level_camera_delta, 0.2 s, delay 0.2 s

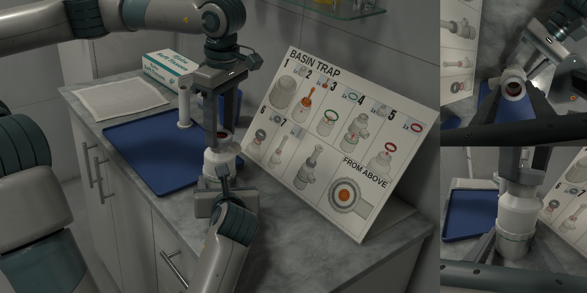R 10 631 831, -10 33 94, 99 0 10, 71. L 10 506 830, 0 100 0, -59 0 -80, 55. Base. Camera 660, 1 54 84, 100 -2 0

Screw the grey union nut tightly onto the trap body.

R500500500500500500490 L500502500500616500490 B500500500
